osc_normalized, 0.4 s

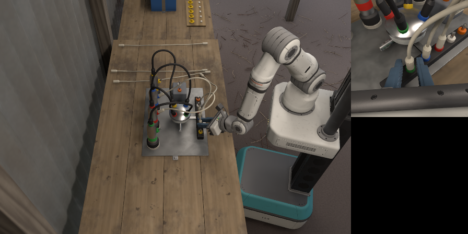R 466 220 909, 79 -27 -55, -30 -95 2, 24. Base. Camera 332 1122 2057, 18 -61 -77, -96 -28 0

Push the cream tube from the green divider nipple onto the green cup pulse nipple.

[-0.136, 0.026, 0.081, 0.013, 0.004, 0.014, 0.51, 0.000, 0.000, 0.000]
